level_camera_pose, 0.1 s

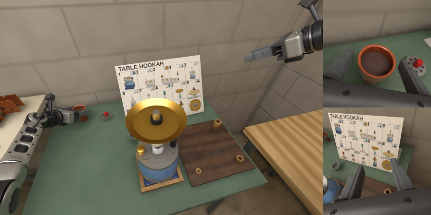R 288 192 448, -58 57 58, 70 0 71, 46. L -413 503 519, 21 50 84, 97 0 -24, 80. Base. Head 0 43. Camera 560, 0 68 73, 100 0 0
R572548362442557558570500571046 L397626380521550584597500476080 B500500500 E500500

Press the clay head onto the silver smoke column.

L397626380520550584597500476080 E499500
